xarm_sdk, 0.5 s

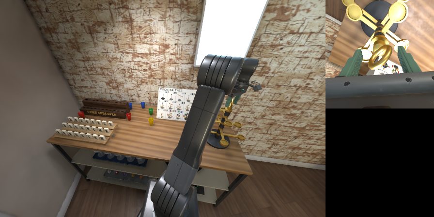R 544 -327 1117, 1 1 -100, -58 81 0, 65. Base. Head 9 36. Camera -82 12 1487, 80 12 -58, 15 -99 0
arm.set_servo_cartesian([544.2, -327.0, 1117.4, 180.0, 0.5, -144.2])
arm.set_gripper_position(505)
base.move(0.0, 0.0, 0.0)
head.move(8.5, 35.5)

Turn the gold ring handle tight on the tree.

arm.set_servo_cartesian([544.6, -327.3, 1117.5, 179.9, 0.4, -83.7])
base.move(0.0, 0.1, 0.0)
